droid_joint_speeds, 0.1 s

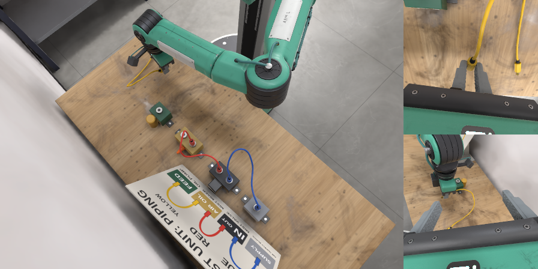R joints 54 39 -25 139 -110 82 -3, 479 -99 1181, 53 70 -48, 84 -37 39, 110. L joints 96 30 -98 112 -88 83 -105, 503 71 962, 0 0 -100, -13 -99 0, 15. Torso joints 621. Base. Camera 734 588 1797, -18 -28 -94, -72 69 -7

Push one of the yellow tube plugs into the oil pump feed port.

[-0.01, 0.00, 0.00, 0.00, -0.01, 0.00, 0.00, 0.00, 0.10, 0.31, -0.07, 0.28, -0.68, -0.28, -0.17, 1.00, 0.004, 0.000, 0.000, 0.00]
